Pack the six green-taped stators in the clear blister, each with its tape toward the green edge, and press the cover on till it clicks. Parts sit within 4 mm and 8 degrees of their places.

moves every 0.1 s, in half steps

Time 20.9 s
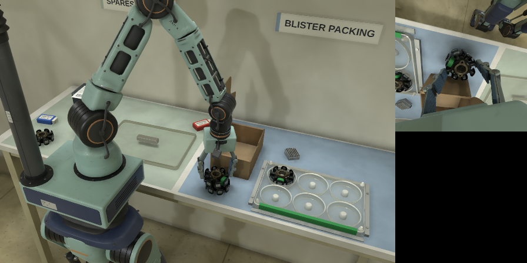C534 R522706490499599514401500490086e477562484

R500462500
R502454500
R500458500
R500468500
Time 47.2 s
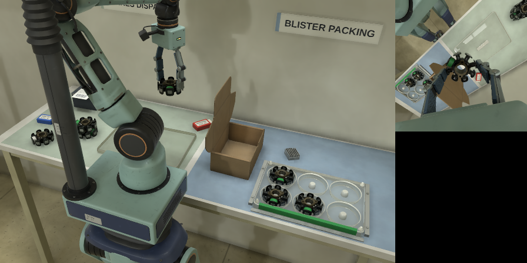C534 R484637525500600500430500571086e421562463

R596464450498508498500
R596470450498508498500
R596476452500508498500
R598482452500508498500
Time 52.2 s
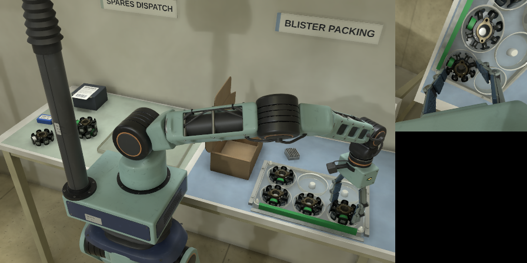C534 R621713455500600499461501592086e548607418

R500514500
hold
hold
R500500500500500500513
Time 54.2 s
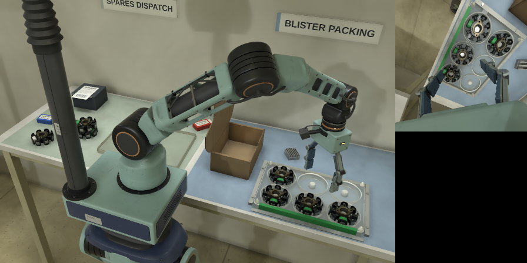C534 R597686465501600499460501592106e533581420

R414430524500498502500
R414434520500498502500
R412434520500496502500e420436512
R408436518e414436516
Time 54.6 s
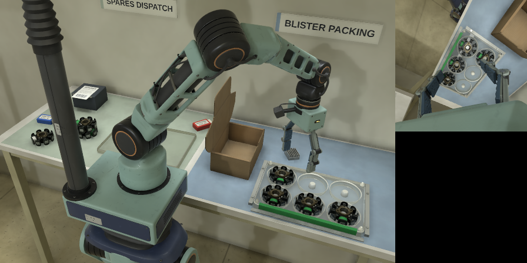C534 R578672469501600499458501591106e516566421

R406440518500498502500e410442518
R404442518500498502500e402446526
R406446518500496504500e394452538
R422458514e408464542
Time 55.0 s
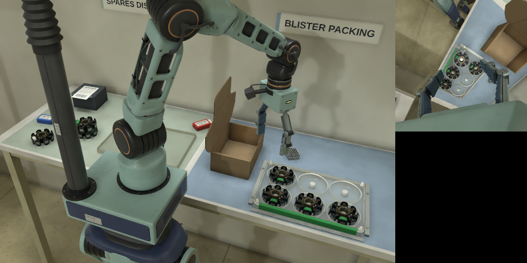C534 R558659473501600499457501590106e494553428

R446472510e430474544
R458480510e442480542
R460482510e456490518
R458482510500498502500e472498480
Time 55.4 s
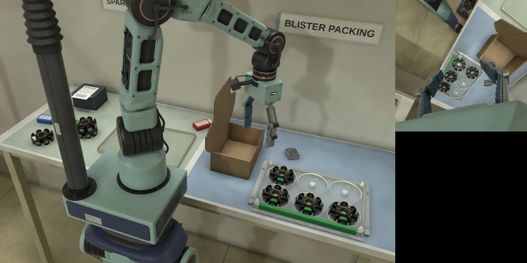C534 R550655475501600499456501590106e480549436

R442474514
R418466524500496502500
R404464532
R400470538
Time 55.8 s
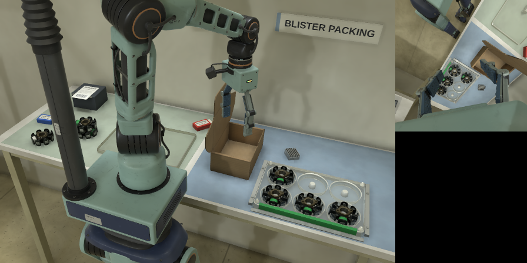C534 R531648480501600499455501589106e475551420

R402480544500496502500
R400488550
R400498554502496502500e504504490
R402508558e508500504
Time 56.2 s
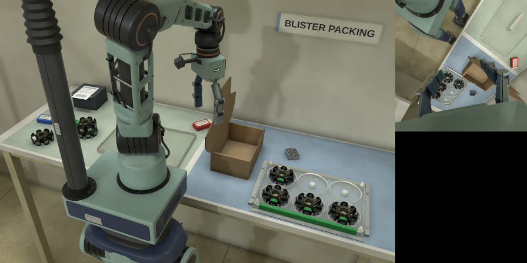C534 R510646490502600499452502588106e473553414

R404516560502496504500e508494524
R404524564e506488540
R408528564e504484552
R408530566502496502500e500482562
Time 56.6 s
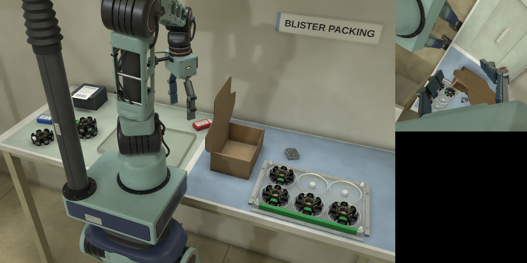C534 R490651503501600499451502587106e474551422

R410532568e496484570
R414534568502496504500
R414534570502496504500
R414534572502496502500
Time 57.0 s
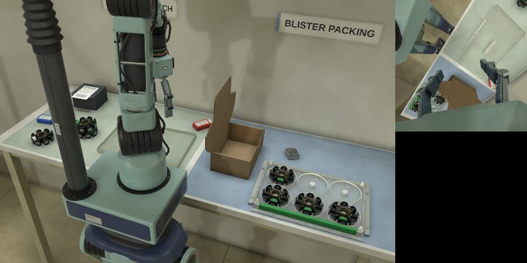C534 R471658517501600499449502586106e472548438

R414534574
R416532572502498502500
R414532572502496502500
R414532572502496502500
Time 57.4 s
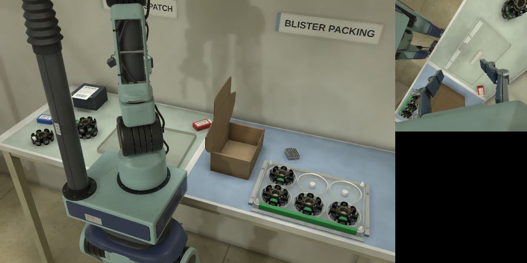C534 R453665532501600498447502585106e465548458

R414532570502496502500
R412532570
R412534568502498502500
R412534566
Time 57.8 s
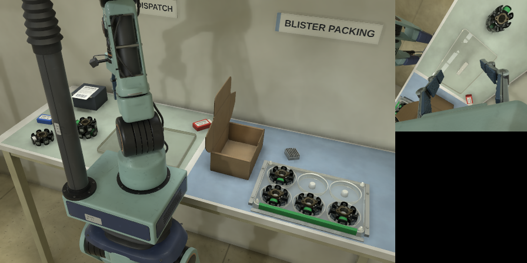C534 R434671547501600498446502584106e457553476

R412536562502498502500
R412538560504496502500
R408540558e442546558
R408542552
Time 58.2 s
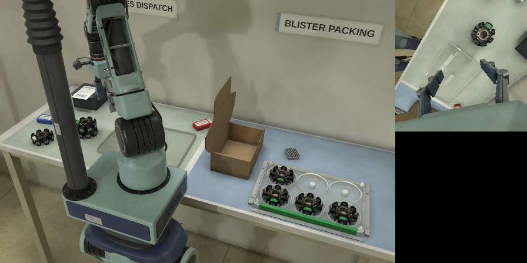C534 R415679559500600499444501583106e446562490

R404544548
R406546544
R414546538
R424544532
